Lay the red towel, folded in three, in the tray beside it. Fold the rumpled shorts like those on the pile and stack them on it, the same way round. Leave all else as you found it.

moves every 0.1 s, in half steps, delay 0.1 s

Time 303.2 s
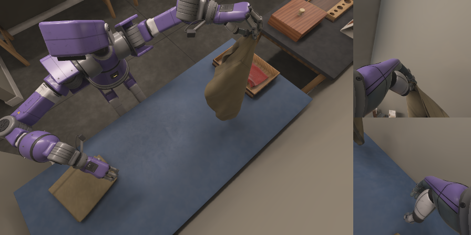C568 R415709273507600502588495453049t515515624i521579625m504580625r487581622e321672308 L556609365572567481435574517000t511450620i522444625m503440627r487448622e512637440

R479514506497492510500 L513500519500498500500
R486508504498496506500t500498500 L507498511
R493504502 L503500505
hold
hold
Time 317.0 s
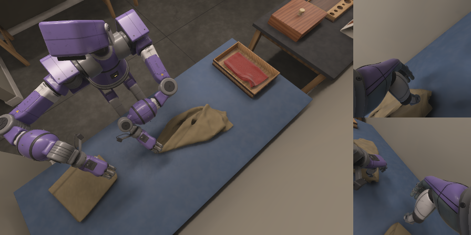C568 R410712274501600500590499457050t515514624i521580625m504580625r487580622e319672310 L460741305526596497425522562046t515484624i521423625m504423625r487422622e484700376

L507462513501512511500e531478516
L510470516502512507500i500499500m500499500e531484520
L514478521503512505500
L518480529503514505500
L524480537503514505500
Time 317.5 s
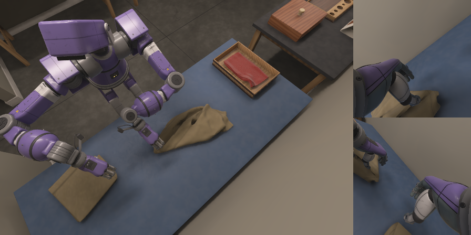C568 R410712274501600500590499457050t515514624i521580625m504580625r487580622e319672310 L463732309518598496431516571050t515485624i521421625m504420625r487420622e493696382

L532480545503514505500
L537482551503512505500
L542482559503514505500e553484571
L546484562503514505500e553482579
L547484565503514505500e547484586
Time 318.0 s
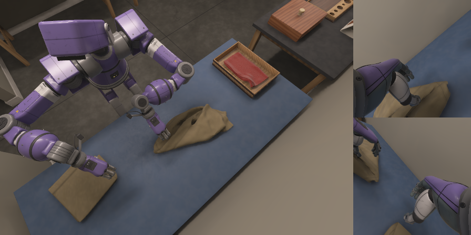C568 R410712274501600500590499457050t515514624i521580625m504580625r487580622e319672310 L471727321514599496440512579050t515485624i521421625m504420625r487420622e504694395

L550486568503514505500e542484595
L552486570503514505500e537480604
L550486570503512503500e528478605
L550488568503512503500e521472607
L550488568503514505500e513470613
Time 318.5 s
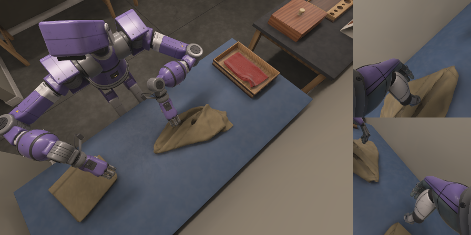C568 R410712274501600500590499457050t515514624i521580625m504580625r487580622e319672310 L485723340510599496450508586050t515485624i521421625m504420625r487420622e515689421

L548490563503514505500
L546490560503514505500
L542492555505514506500
L536492547503512505500
L532494539503512505500
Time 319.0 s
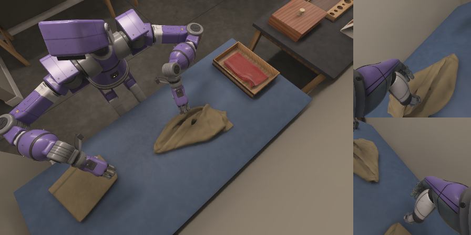C568 R410712274501600500590499457050t515514624i521580625m504580625r487580622e319672310 L497720356505600498462504592050t515485624i521421625m504420625r487420622e516681449

L525496533503514505500
L520498525503514505500
L512498514503512505500
L505500506501508503500
hold
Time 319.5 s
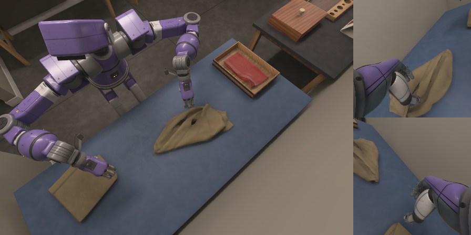C568 R410712274501600500590499457050t515514624i521580625m504580625r487580622e319672310 L503719364500600500474500596050t515485624i521421625m504420625r487420622e513676461

L500500500
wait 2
R503502503
R508504509
R516506515
R523508522
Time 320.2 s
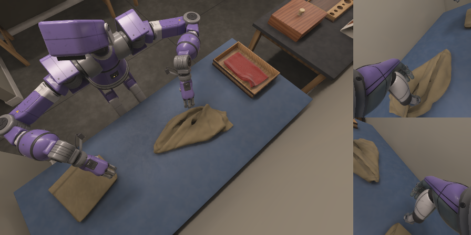C568 R411712275501600500590499457050t515514624i521580625m504580625r487580622e319672310 L504719364500600500475500597050t515485624i521421625m504420625r487420622e513676462

R530510530
R537512537
R540514540
R540516542e528508484
R540514542
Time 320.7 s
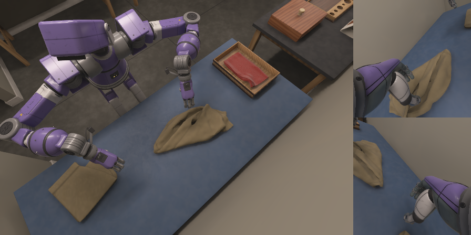C568 R421716284500600500590500457050t515514624i521580625m504580625r487580622e326675305 L504719364500600500475500597050t515485624i521421625m504420625r487420622e513676462

R540512540
R540516542
R536514538
R534512533
R528508525
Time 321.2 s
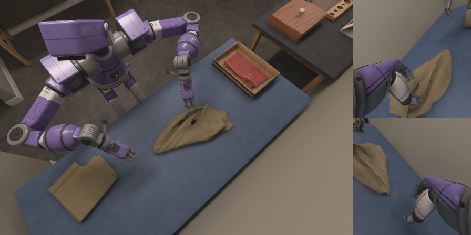C568 R432719295500600500590500457050t515514624i521580625m504580625r487580622e335679301 L504719364500600500475500597050t515485624i521421625m504420625r487420622e513676462

R517506518
R509504511500498500500
R505502506
R502500501
hold
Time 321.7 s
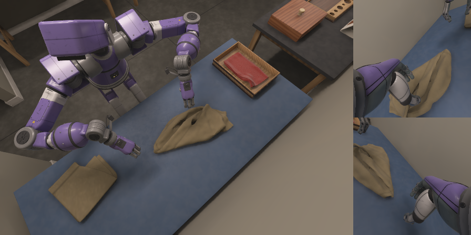C568 R435720298500600500590500457050t515514624i521580625m504580625r487580622e338680300 L504719364500600500475500597050t515485624i521421625m504420625r487420622e513676462

hold
L506504502
L511510505t500499500r500501500
L518520510i500501500m500501500
L527530515500502500500i500502500m500502500r500502500
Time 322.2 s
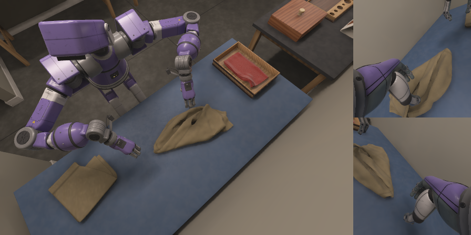C568 R435720298500600500590500457050t515514624i521580625m504580625r487580622e338680300 L506721365500600500475500597049t515485624i521421625m504421625r487420622e513676463

L535540517498504499500t500496500m500501500
L540550521t500498500i500502500m500502500r500502500
L540554521498502499500t500496500i500502500m500501500
L538560518498502499500t501491499i500506500m500503500r500502500
L533560516496502499500t500499500i500501500m500500501
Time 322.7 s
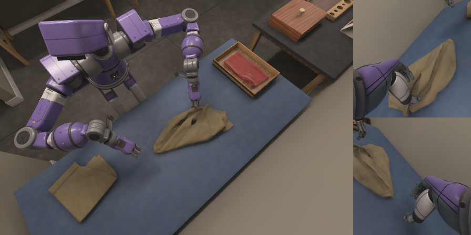C568 R435720298500600500590500457050t515514624i521580625m504580625r487580622e338680300 L515733370500600499477501597043t515481624i521424625m504423625r487423622e510676468

L531562516496504499500t500495499i500504500m500503500r500502500
L527564515t500504500i500499500m500502500
L524564510498502499500
L520566508t500504501
L517564507
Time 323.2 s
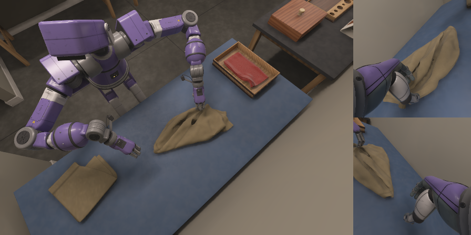C568 R435720298500600500590500457050t515514624i521580625m504580625r487580622e338680300 L523753373500600496480504598040t515480624i521426625m504426625r487425622e510681469

L509556505
L503544503e504512487
L501530503
L501518498
L500512500
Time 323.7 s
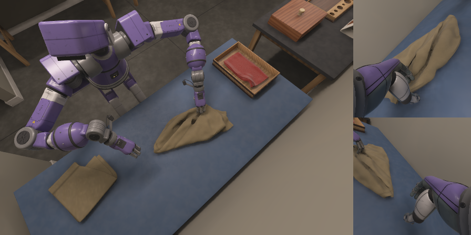C568 R435720298500600500590500457050t515514624i521580625m504580625r487580622e338680300 L525763374501600496480504598040t515481625i521426625m504426625r487425622e510684466

hold
Lt500498500r500502500
Lt500494499i500502500m500501500r500506500
Lt500488498i500506499m500503499
Lt501480495i500511498m500506499
Lt502476493i500514497m500508498r500503500
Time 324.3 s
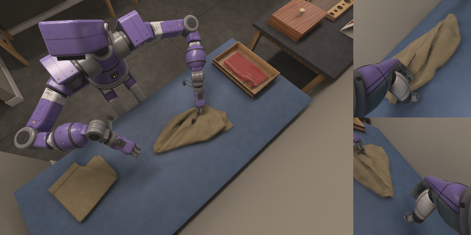C568 R435720298500600500590500457050t515514624i521580625m504580625r487580622e338680300 L525764374501600496480504598033t515476624i521428625m504427625r487430622e510684466

Lt499508502i500497501m500500501r500498500
Lt499514504i500494502m500499501r500499500
Lt498518504i500493502r500498500
Lt500504501i500499501m500501501r500501500
Lt500497500i500501500m500500501r500505500
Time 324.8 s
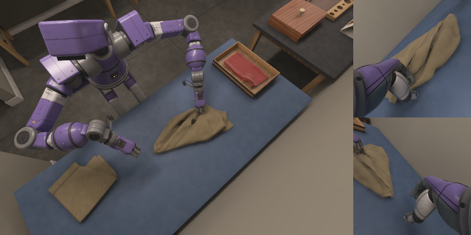C568 R435720298500600500590500457050t515514624i521580625m504580625r487580622e338680300 L525764374501600496480504598027t515474624i521432625m504431625r487430622e510684466

Lt501490498i500504499m500501499
Lt502481495i500509497m500504498r500504500
Lt502481494i500510497m500505498r500502500
Lt502478491i499513496m500507498r500502500
Lt498512504i500496502m500501501r500499500
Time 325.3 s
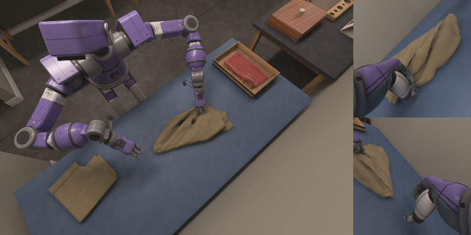C568 R435720298500600500590500457050t515514624i521580625m504580625r487580622e338680300 L525764374501600496480504598006t517458620i521440623m504434624r487436622e510684466

Lt499507503i500498501m500499501r500502500
Lt500494499i500505499m500503500r500503500
Lt502480492i500511496m500506498
Lt502480491i500512496m500506498r500503500
Lt502485493m500506498r500503500
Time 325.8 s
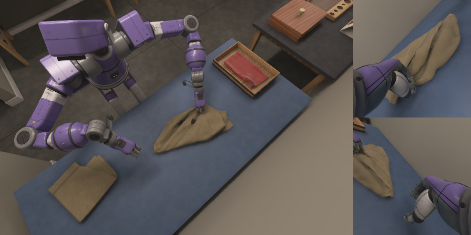C568 R435720298500600500590500457050t515514624i521580625m504580625r487580622e338680300 L525764374501600496480504598001t516455620i521441623m504438624r487439622e510684466

Lt502482491i499513495m500506498
Lt502480490i499514495m500507498
Lt503478488i499516494m501508498r500501500
Lt503476486i499518493m501508497r500501500
Lt503475486i499519493m501509497r500502500
Lt503474486
Lt503474485i498519492
Lt503473485i497520492m500510496r500502500
Lt503472484
Li499521491
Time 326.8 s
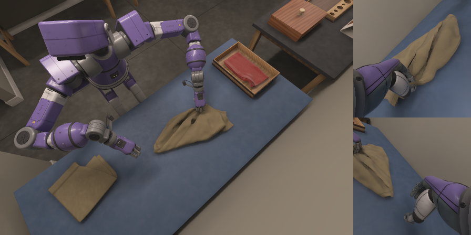C568 R435720298500600500590500457050t515514624i521580625m504580625r487580622e338680300 L525763374501600496480504598000t516455621i521441625m505441624r488444622e510684466

Lr500501500
Lr500501500
Lm500509496r500501500
Lt503474485i492517493r500501500
Lt503474485
Li492517492
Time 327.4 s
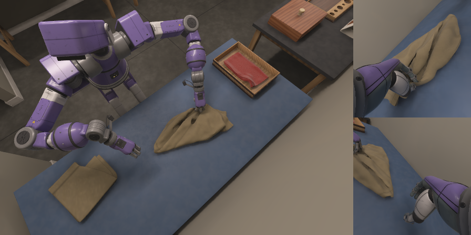C568 R435720298500600500590500457050t515514624i521580625m504580625r487580622e338680300 L525763374501600496480504598000t516452621i527445625m504443624r488446622e510684466

Lt504473484i493518491r500501500
Li494519491
Lm501510496
Li497521490
Lt508474485
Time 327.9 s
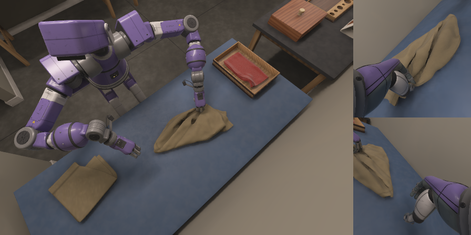C568 R435720298500600500590500457050t515514624i521580625m504580625r487580622e338680300 L525763374501600496480504598000t511452620i519442625m503441625r488447622e510684466

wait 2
L500500500
L500492500
L500478500
L499464497498500499500
L497454497
L497444495498500499500
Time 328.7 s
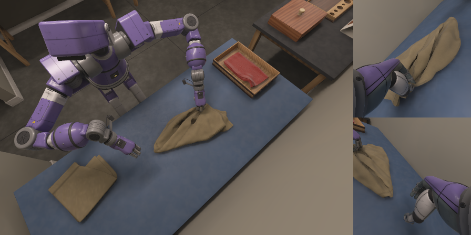C568 R435720298500600500590500457050t515514624i521580625m504580625r487580622e338680300 L524758374501600496480505598000t511452620i519442625m503440625r488447622e510681468

L496440492496500499500
L495440488496500499500
L495440482496500499500
L497438476496500501500
L498440472494500500500
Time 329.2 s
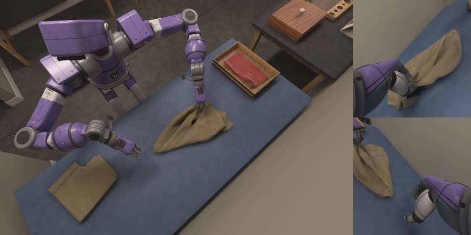C568 R435720298500600500590500457050t515514624i521580625m504580625r487580622e338680300 L523741370502600492480508598000t511452620i519442625m504440625r488447622e510677470

L495442467
L497444463494500498500
L499448464494500498500
L500454465494502498500
L504456461494502498500
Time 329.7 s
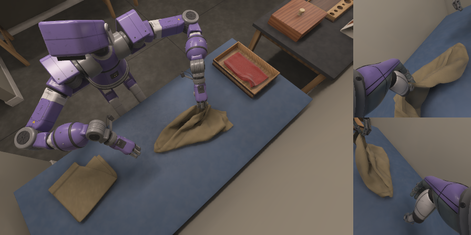C568 R435720298500600500590500457050t515514624i521580625m504580625r487580622e338680300 L523728362503599488480512597000t510452620i519442625m504440625r488447622e511677466

L506460460494500500500e513498471
L507460456492502500500
L510464453492502498500
L513466450492502498500
L514470448492502498500
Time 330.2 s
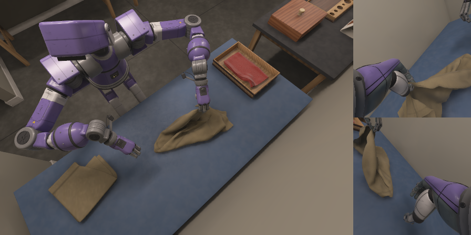C568 R435720298500600500590500457050t515514624i521580625m504580625r487580622e338681300 L524716349503598481482519596000t510452620i519442625m504440625r488447622e516678455

L517472446492502498500
L515478452492502498500
L512484462494502498500
L508488473496500499500
L505494485496500499500
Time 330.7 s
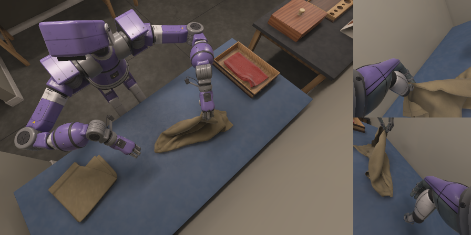C568 R435720298500600500590500457050t515514624i521580625m504580625r487580622e338681300 L528710336504597475484525596000t510452620i519442625m504440625r488447622e518680444

L502498494
hold
L500500500
hold
hold
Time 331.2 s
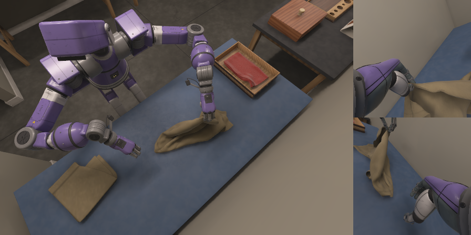C568 R435720298500600500590500457050t515514624i521580625m504580625r487580622e338681300 L528709335505596474484526595000t510452620i519442625m504440625r488447622e518680444

hold
hold
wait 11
L501496496
L505494491498500499500
L508490481494498498500
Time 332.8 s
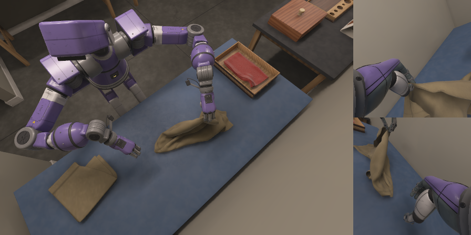C568 R435720298500600500590500457050t515514624i521580625m504580625r487580622e338681300 L529709334505596474484526595000t510452620i519442625m504440625r488447622e518680444

L510488474492498500500
L513484464490498499500
L515482457487498496500
L517484453485498495500
L517488451484498497500e500504466
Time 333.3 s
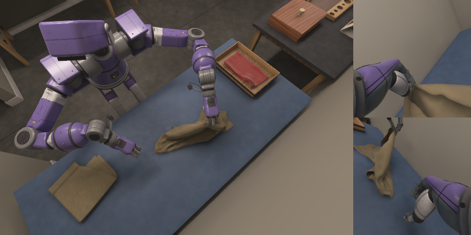C568 R435720298500600500590500457050t515514624i521580625m504580625r487580622e338681300 L532705325507594465483535592000t510452620i519442625m504440625r488447622e518681438

L517492451486498498500
L517494451485496495500
L515500450485496495500
L515500450487494496500
L513502450487492496500
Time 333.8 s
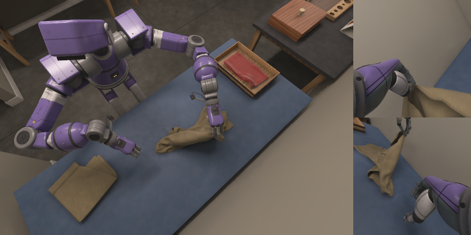C568 R435720298500600500590500457050t515514624i521580625m504580625r487580622e338680300 L537703309511587452481549585000t510452620i519442625m504440625r488447622e517685426

L513506450487492496500i501522490
L513510450487492496500
L513512452487492496500
L510512459489494496500r500501500
L508510467490494497500
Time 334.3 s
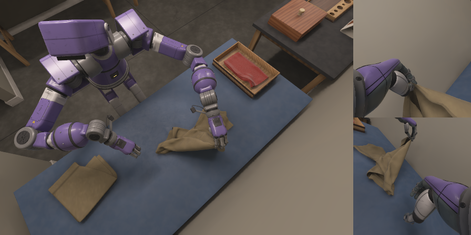C568 R435720298500600500590500457050t515514624i521580625m504580625r487580622e338680300 L540706296517581444477559578000t511451620i522446624m504440625r488447622e514690414

L505508476
L504504487496498499500
L502502494
hold
hold
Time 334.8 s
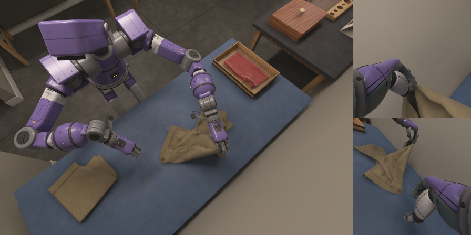C568 R435720298500600500590500457050t515514624i521580625m504580625r487580622e338680300 L541707292518579441476561575000t511451620i522446624m504440625r488448622e512692411

hold
hold
hold
hold
hold
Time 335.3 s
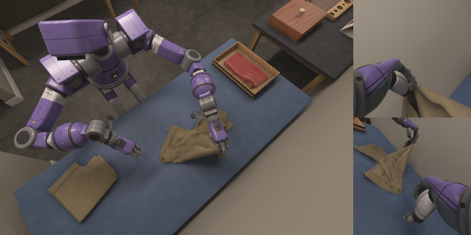C568 R435720298500600500590500457050t515514624i521580625m504580625r487580622e338680300 L541707292519579441476562575000t511451620i522446624m504440625r488448622e512692411

hold
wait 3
R504502501500504500500
R508504502500506500500
R514510502502512501500
R520514502502518501500
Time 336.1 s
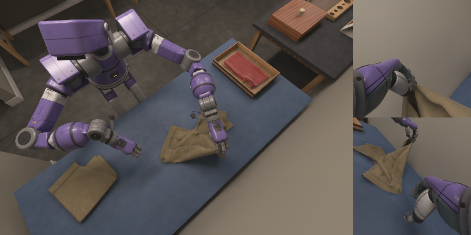C568 R436721298500600500589500454050t515514624i521580625m504580625r487580622e339681300 L541707292519579441476562575000t511451620i522446624m504440625r488448622e512692411

R528520504500524500500
R534522506500528500500e554516489
R538524505500532500500
R538524505499532502500
R539526508499532502500
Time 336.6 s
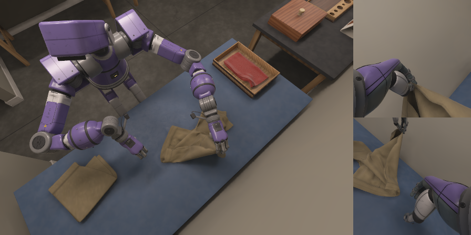C568 R446727300500600501572501431050t515514624i521580625m504580625r487580622e355687297 L541707292519579441476562575000t511451620i522446624m504440625r488448622e512692411

R539526508500532500500
R540526506502532501500
R538526505502532501500
R537524507500532500500
R537524507500532500500
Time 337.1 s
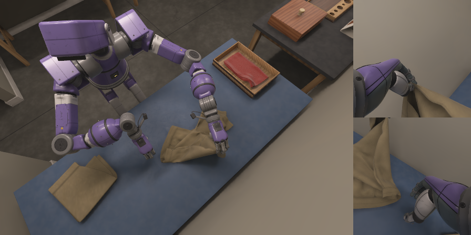C568 R456734301500600502551502414050t515514624i521580625m504580625r487580622e370692297 L541707292519579441476561575000t511451620i522446624m504440625r488448622e512692411

R538526505500532500500e564514516
R538526505499532502500
R538524505499530502500
R537524507500532500500
R537524507500532500500
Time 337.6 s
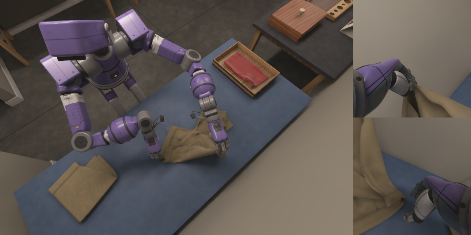C568 R466741302499600503522503403050t515514624i521580625m504580625r487580622e387697302 L541707292519579441476561575000t511451620i522446624m504440625r488448622e512692411

R536522505500530500500
R532520506500526500500
R524516505500520500500
R516512503500512500500
R510506501500506500500
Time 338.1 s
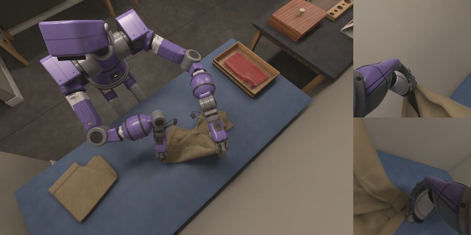C568 R475746304500600504497504400050t515514624i521580625m504580625r487580622e402701310 L541707292519579441476561575000t511451620i522446624m504440625r488448622e512692411

R504502499500504500500
hold
hold
R502504501t500501500r500499500
R504508501500502500500i500498500m500498500r500498500
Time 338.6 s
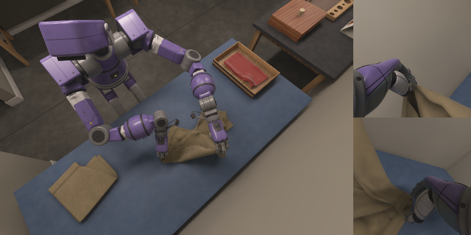C568 R475747304500600504496504400050t515514624i521580625m504580625r487580622e403701310 L541707292519579441476562575000t511451620i522446624m504440625r488448622e512692411

R508516502500504500500t500505500i500497500m500499500
R510522501498506499500t500502500i500498500m500498500r500498500
R512528502498508499500t500505500i500498500r500498500e515506513
R512534502498510499500t501513498i500492499m500495499r500497500e516506515
R510538501500510500500t500501500i500497500m500497500
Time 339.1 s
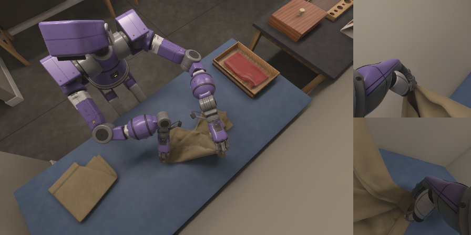C568 R478753304500600503489503401039t515522624i521575625m504577625r487577622e407703314 L541707292519579441476561575000t511451620i522446624m504440625r488448622e512693411

R506540502500508500500t500508499i500495500m500497500
R501534503t499494501i500502501m500500501r500499500
R500526500
R500518500
R500512500t500499500i500499500m500498500r500498500
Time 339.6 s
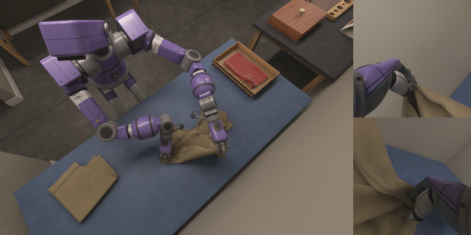C568 R479761304500600503485503401039t515520624i521574626m504575625r488575622e408706317 L541707292519579441476562575000t511451620i522446624m504440625r488448622e512692411

R499506497
R499502497t500503500i500498500m500497500r500497500
R499502497t501506499i500496499r500494500
R499502496t501516497i500491498m500496499r500494500
Rt502525493i499485496m500493498
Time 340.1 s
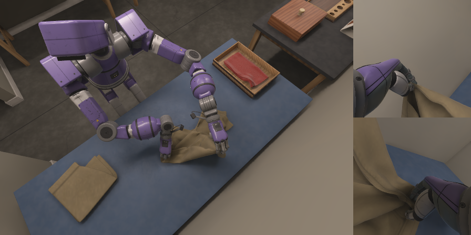C568 R479762303500600502485502401027t515527623i521568625m504571625r488568622e408707317 L541707292519579441476562575000t511451620i522446624m504440625r488448622e512692411

R499502497t503528490i499483495m500491497r500497500
R499500496t502517494i500488497r500496500
Rt501505499i500494499m500496500r500495500
R499500496t500501501i500495500r500496500
Rt500498502i500496500r500496500
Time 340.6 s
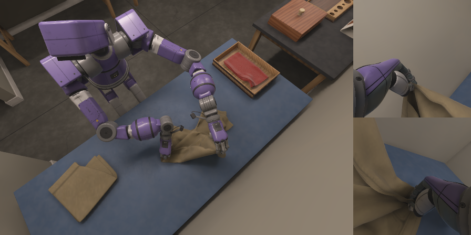C568 R479762303500600503486503401002t517544619i521559623m504562623r488563622e408707317 L541707292519579441476562575000t511451620i522446624m504440625r488448622e512692411

R499500496t499497502i500497500m500499501r500496500
R499500496t499496502i500498500m500500501
R499500496t499496501i500501500r500499500
Rt499494502i500503501m500501501r500502500
R501502496t499493502i500504501r500504500
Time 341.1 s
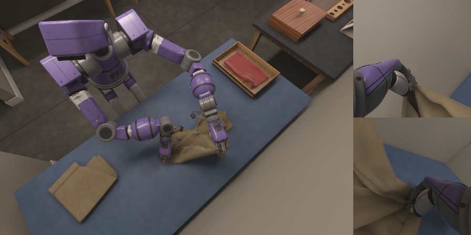C568 R479762302500600503485503401008t515537623i521559624m504561624r488559622e407707316 L541707292519579441476562575000t511451620i522446624m504440625r488448622e512692411

R499502496t500496502i500502501m500500501r500502500
R499500496t500502500i500500501m500501501r500497500
Rt501512497i500495499m500499500r500495500
R499502496t502522492i499489496m500495498
R499502496t503525489i499486494m500493497r500497500
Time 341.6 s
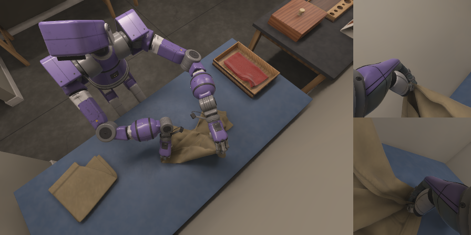C568 R479762301500600503485503401003t515540623i521557625m504560624r488558622e407706316 L541707292519579441476562575000t511451620i522446624m504440625r488448622e512692411

Rt503522490i499486495m500494498
R499500497t504525487i500484493m500494498
R499502496t504528484i500481491m500492497r500499500
R499502496t504527485i499481492r500498500
Rt503522488i495484493
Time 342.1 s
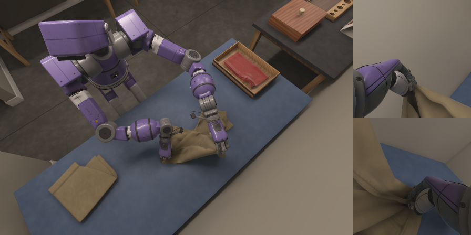C568 R478762300500600503485503401000t515547620i528553624m504557623r488555622e407706316 L541707292519579441476562575000t511451620i522446624m504440625r488448622e512692411

Rt504522488
Rt505525486i494483492m501491496r500499500
hold
hold
Rt506525485i495481491m501490496r500499500
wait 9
R499492497
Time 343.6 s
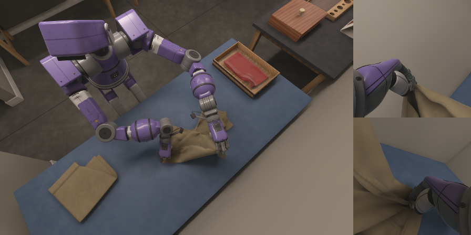C568 R478762300500600503485503401000t512548620i523555625m503558624r488552622e407706316 L541707292519579441476562575000t511451620i522446624m504440625r488448622e512692411

R497480495498498499500i497480491
R496468492496496499500 L500502500
R493458489 L498502499
R492454485497498501500t508526485m502489495r500499500e490474478 L498504499
R490458484497496501500 L496504499
